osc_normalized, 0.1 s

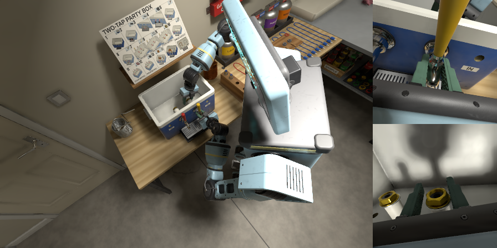R 462 -231 146, 21 21 -96, -67 -69 -29, 42. L 363 -143 163, 69 -63 -36, -68 -73 -2, 23. Base. Camera 175 386 1079, 24 -42 -87, -96 -22 -16

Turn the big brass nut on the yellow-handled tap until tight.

[0.004, 0.003, 0.005, 0.064, -0.067, 0.000, 0.96, 0.000, 0.000, 0.000, 0.000, 0.000, 0.000, 1.00, 0.000, 0.000, 0.000]
